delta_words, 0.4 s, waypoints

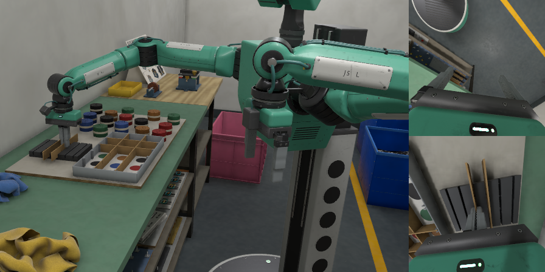R -460 545 1381, 0 100 0, -99 0 15, 2. L 132 326 768, 0 100 0, 32 0 -95, 110. Base. Camera 594, 2 34 94, 100 -5 0

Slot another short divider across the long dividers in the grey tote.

R right 1 up 16 near 1 tipaway 0 close 2 L right 0 tipaway 0 B500500500
